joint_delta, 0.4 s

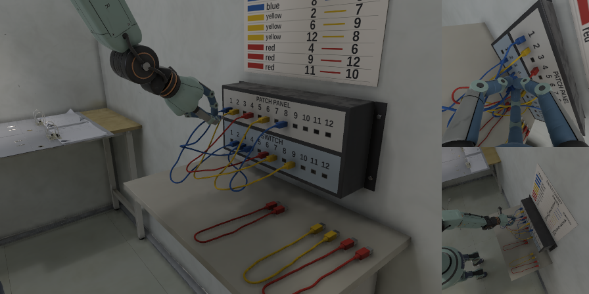R joints -13 20 124 9 -26 56, 577 122 220, 81 13 -57, 39 -84 37, 5, tips 0 -13 145, 4 1 145, -13 8 145. Torso joints 284. Base. Camera 126 -531 414, 55 76 -34, 80 -59 -3

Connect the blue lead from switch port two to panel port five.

R533543425641512403495t499508496i498498499m509491494 B500500500
